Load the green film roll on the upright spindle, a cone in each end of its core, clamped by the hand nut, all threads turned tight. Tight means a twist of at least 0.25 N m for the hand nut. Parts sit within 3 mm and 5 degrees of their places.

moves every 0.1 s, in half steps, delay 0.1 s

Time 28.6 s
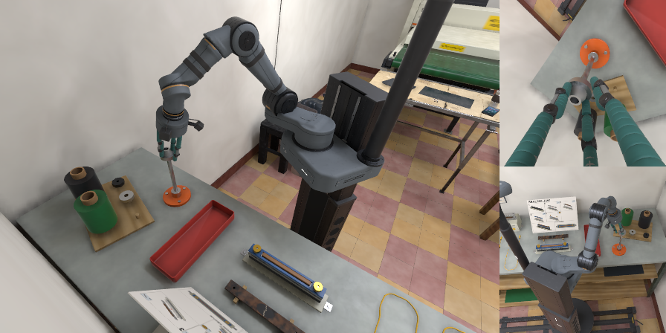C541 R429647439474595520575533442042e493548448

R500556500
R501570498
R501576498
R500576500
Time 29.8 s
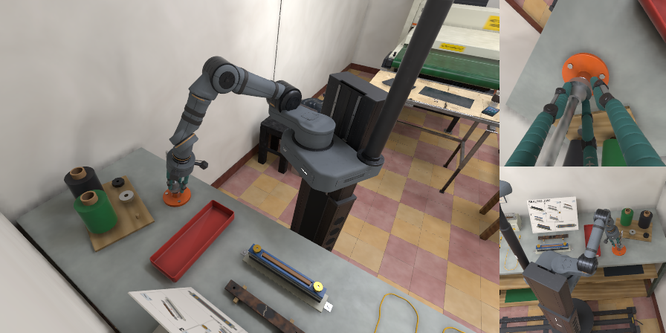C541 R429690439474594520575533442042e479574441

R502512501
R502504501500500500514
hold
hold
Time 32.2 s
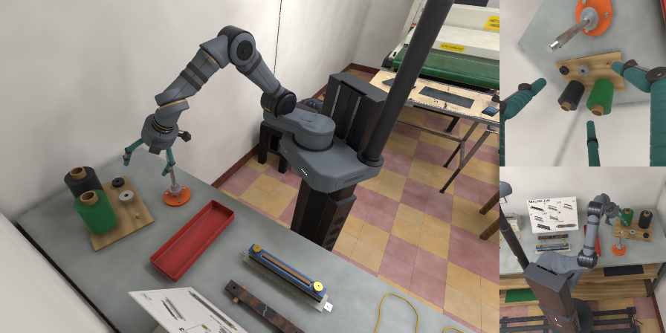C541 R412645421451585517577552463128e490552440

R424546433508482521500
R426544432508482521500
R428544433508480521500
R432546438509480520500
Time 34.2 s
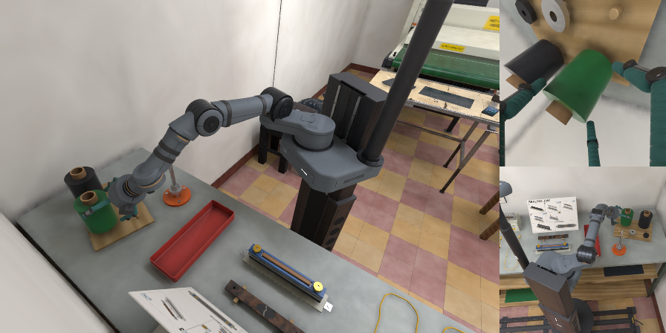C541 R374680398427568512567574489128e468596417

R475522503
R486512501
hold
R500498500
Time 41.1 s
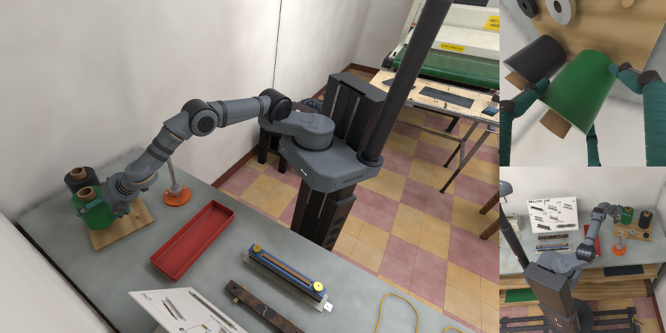C541 R370676399428568512567573489117e465596417

R503424502500502504500
R511412509501504503500
R525400517501506503500
R540398526499510502500
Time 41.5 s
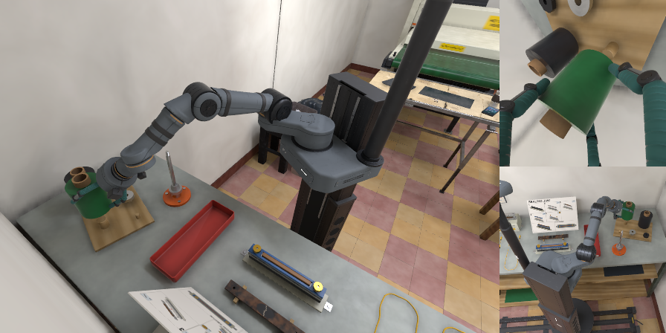C541 R372660400428568513567573488117e468583419

R554406537499514502500
R566418545502516501500
R572428551502518501500
R576434553502518501500
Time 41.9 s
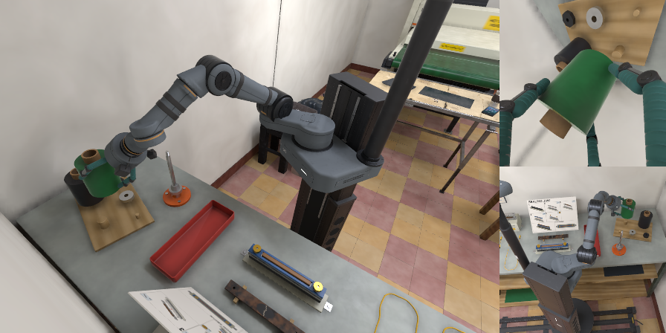C541 R384642409430568520566573481117e477566424

R579438555500516500500
R580438553500516500500
R579438555502516501500
R580438553502516501500
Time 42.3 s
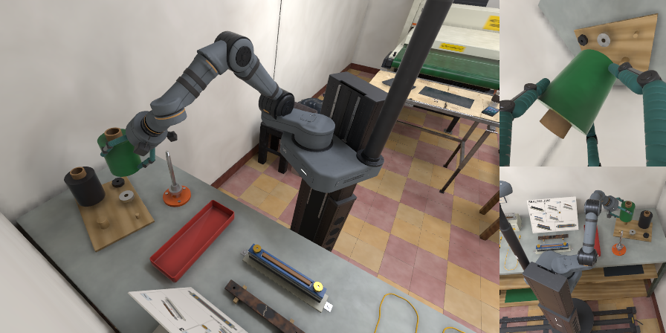C541 R402629420433569528563573473117e490553432

R580438553502516501500
R580436553501516503500
R577442554502516504500
R570464547503516502500
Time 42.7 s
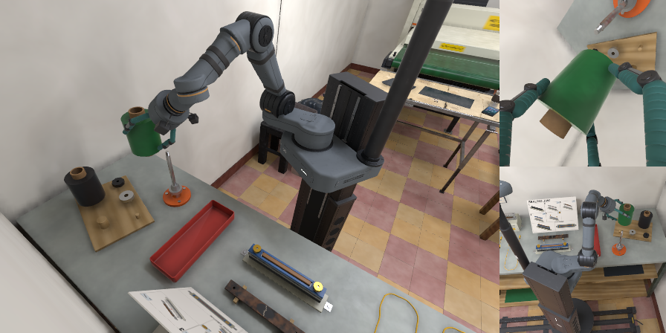C541 R417618430435568534560573467117e503543442

R556492538502514501500
R535516523502510501500
R515528509
R504518500502502501500
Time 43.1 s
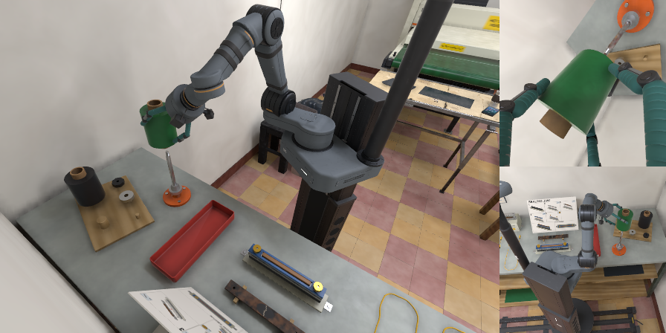C541 R429617439439568541556574462117e510539447

hold
hold
hold
R502496501
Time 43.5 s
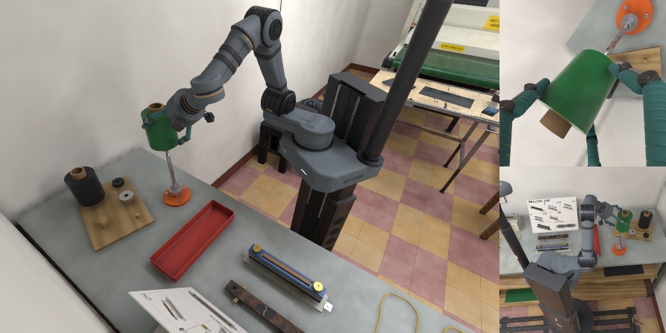C541 R429618439439568541556574462117e509540446

hold
hold
hold
hold
R504512498
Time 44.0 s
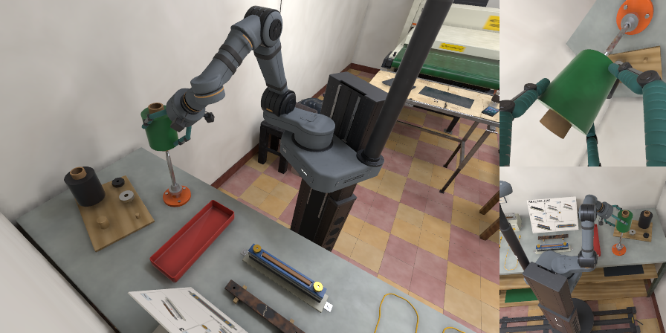C541 R429619439439568541556574462117e509540446

R504530498
R504540498e489520487
R504548498
R504558500
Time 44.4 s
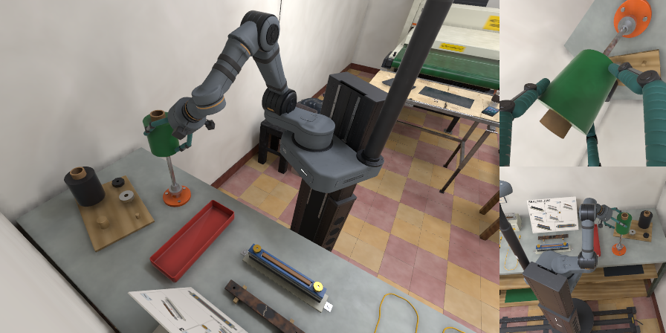C541 R429626438439567542556574462117e507542444

R504570500
R503576499
R503580499
R505580499
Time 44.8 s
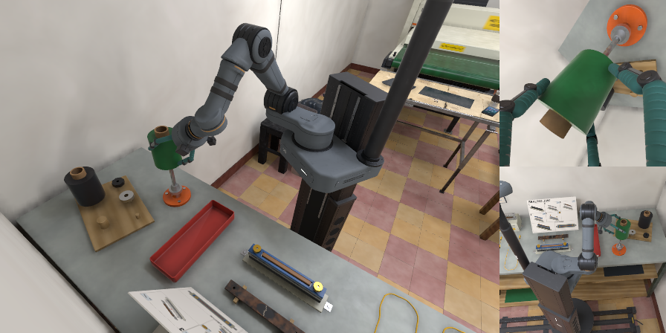C541 R429643439438567541555574462117e502549438

R506578501
R504574500
R503568499
R503550499
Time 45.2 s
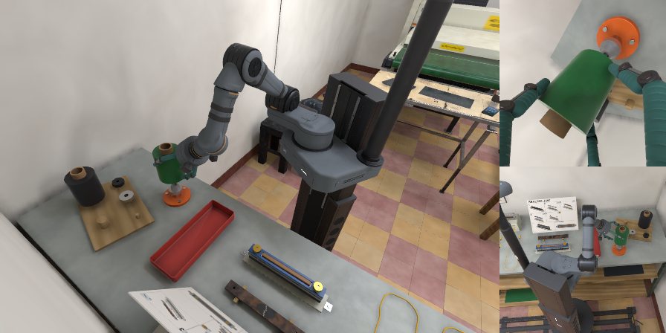C541 R429661439439567541555574462117e496560431

R504536500
R504526500
R503522499
R503522499
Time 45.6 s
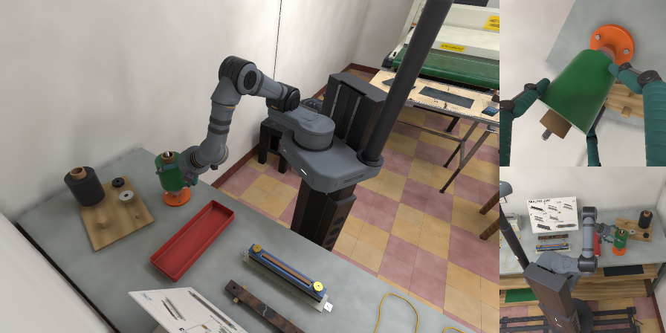C541 R429670439439567541556574462117e493567428

R504520500
R503510499
R504508498499500497510
R503508499500500496500
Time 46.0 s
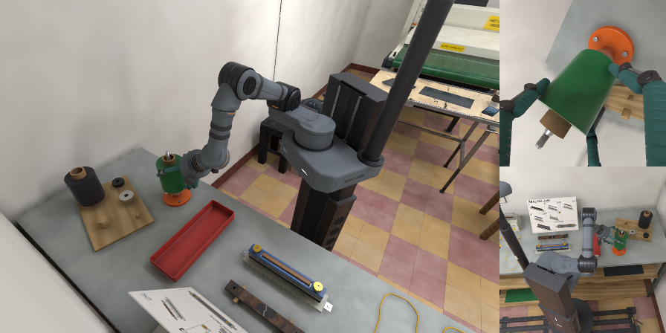C541 R430673439437566542554575462118e492571426

hold
hold
hold
hold
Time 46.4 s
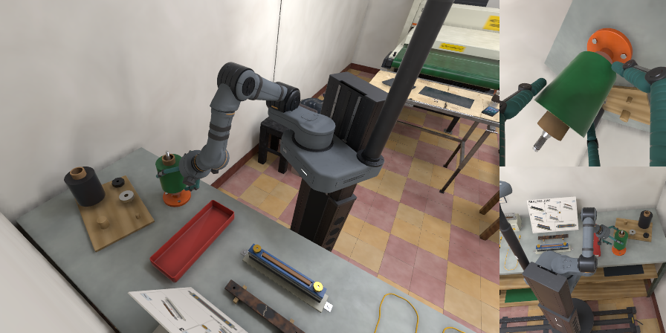C541 R430674439439567542555574462128e492571426

hold
R513484489
R530466478500500500460
R544446470501498498460
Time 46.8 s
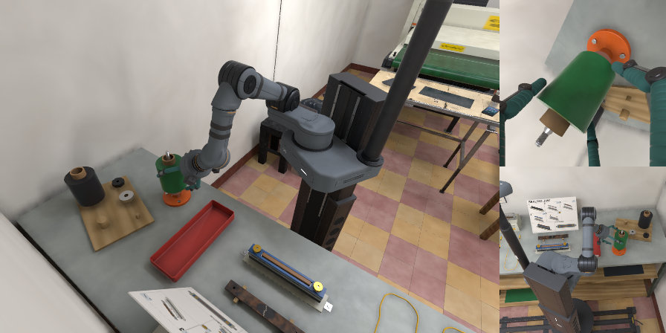C541 R432671437438567541555574462128e493570426

R545434469504496498460e547448503
R528424480513488494460
R510420495522480487461
R496422500525478485500
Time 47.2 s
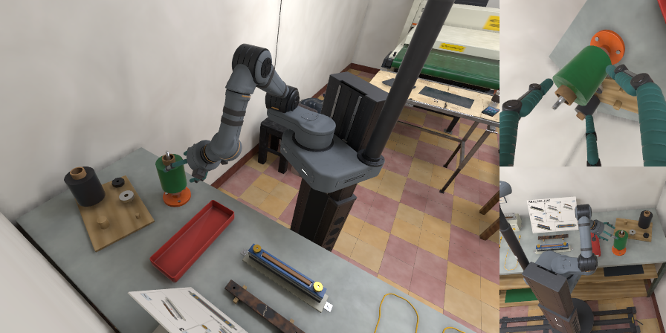C541 R440656432438567541561574471104e502559427

R486426501524478487500
R475434499524476487500
R467442497524476487500
R467462497524478487500
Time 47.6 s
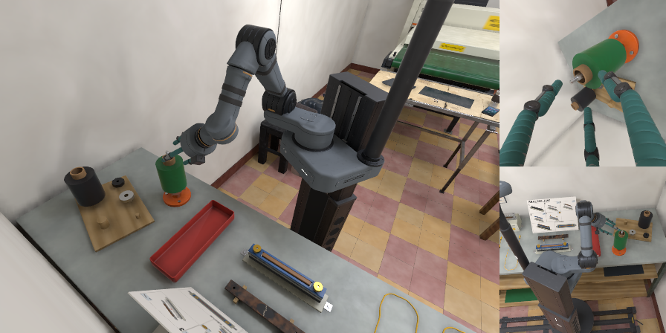C541 R436641432438566541572569497078e504549432

R474482496524478487500
R479490497526476488500
R483492497525476489500
R482494499523476488500
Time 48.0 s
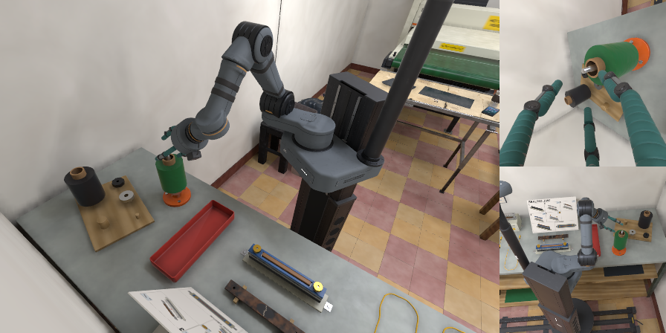C541 R430636431437565543577559522078e502547432

R479496499523476486500
R476498497523478486500
R475498494524478487500
R474500493524476487500
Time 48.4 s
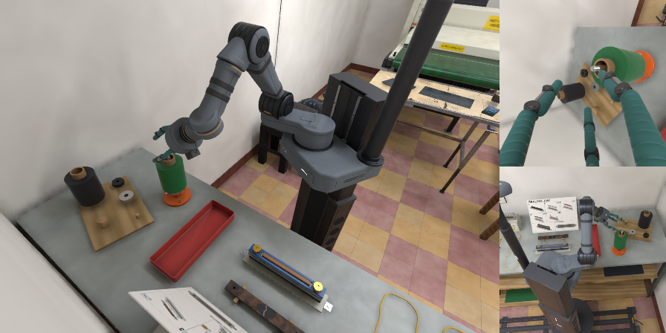C541 R426636431437565543577545545078e500547431

R473502495524476487500
R472504497522478487500
R470504496522478487500
R469504498524476487500
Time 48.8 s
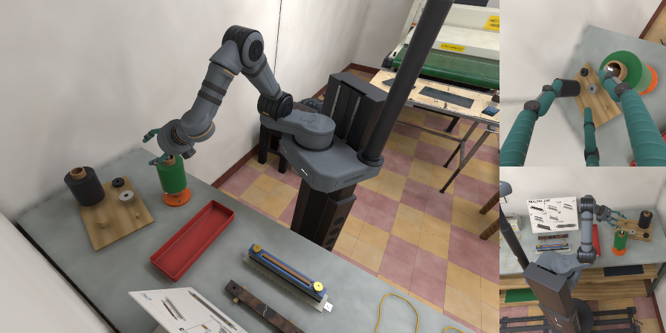C541 R419636430437564544571527565078e496549428

R470506496524476487500
R470506496524478487500
R471506494524478487500
R474508496523476486500
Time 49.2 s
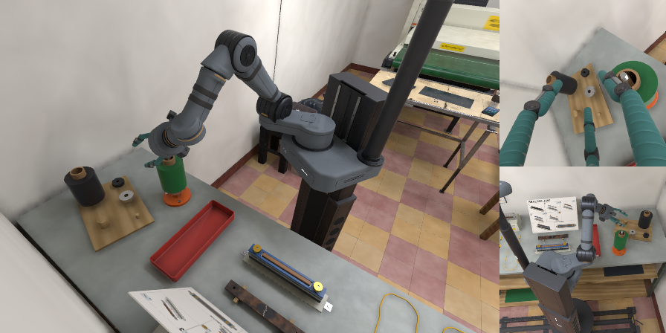C541 R413637429436563544562508578078e491551426

R474510496523476486500
R476510497524478487500
R475510494524478487500
R477510496523478486500
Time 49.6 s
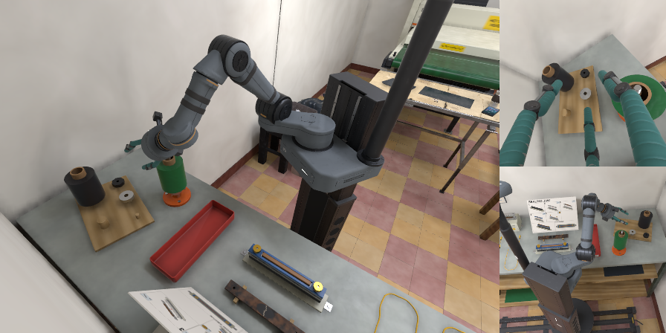C541 R408639428435562544547486587078e487553423

R479510497523478486500
R479510499524478487500
R479512497524476487500
R479514497524478487500
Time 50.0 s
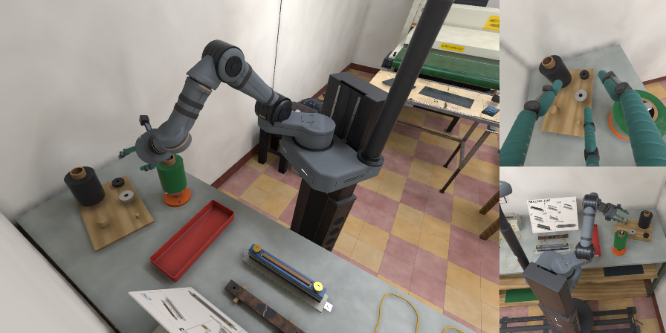C541 R402642427435561545526463589078e483556421

R480514498524478487500
R483514497523478486500
R482514499523478486500
R480518498525478485500
